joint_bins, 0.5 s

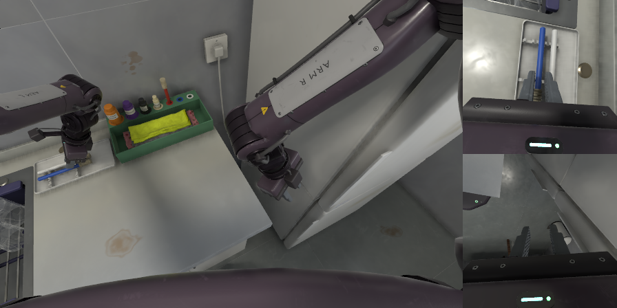R joints 121 3 -139 116 -64 21 -41, 363 -171 128, -8 -47 -88, 75 -61 26, 32. L joints 87 36 -125 55 -79 -10 50, 528 498 55, -14 57 -81, 90 41 13, 16. Torso joints 759. Base. Camera 128 -2 658, 56 -3 -83, -5 -100 0

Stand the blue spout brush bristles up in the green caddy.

128 128 128 128 128 128 128 75 123 128 127 125 134 126 128 36 128 128 128 128
